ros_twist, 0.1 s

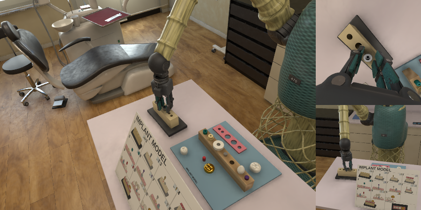R 740 -190 97, -1 0 -100, -64 76 0, 32. Base. Camera 982 544 794, -20 -72 -66, -92 37 -12

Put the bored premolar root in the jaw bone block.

twist: {linear: {x: -0.002, y: 0.003, z: 0.021}, angular: {x: 0.00, y: 0.00, z: 0.00}}
gripper: {position: 0.032}
cmd_vel: {linear: {x: 0.000, y: 0.000}, angular: {z: 0.00}}
